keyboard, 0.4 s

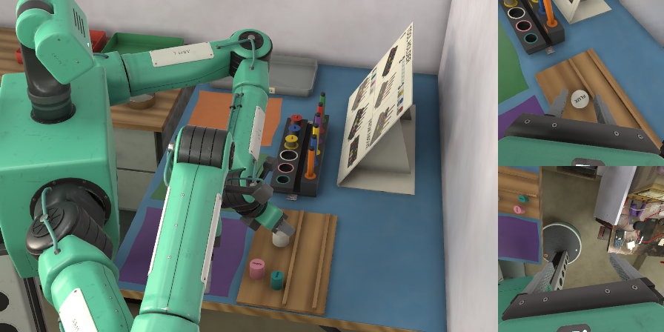R -80 825 843, -8 100 -1, 16 0 -99, 110. L 70 1093 1227, 48 79 39, 63 -1 -77, 51. Base. Camera 1158, 0 60 80, 100 0 0

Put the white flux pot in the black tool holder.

L> f1 w1
